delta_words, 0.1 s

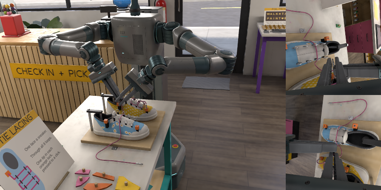R -148 576 1176, 46 88 -12, -85 47 23, 5. L -144 579 1144, -71 69 14, -67 -72 17, 12. Base. Camera 1574, -3 43 90, 100 6 0

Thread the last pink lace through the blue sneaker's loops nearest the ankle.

R right 1 down 2 away 2 tipaway 0 close 5 L right 6 up 5 near 15 cw 1 B500500500
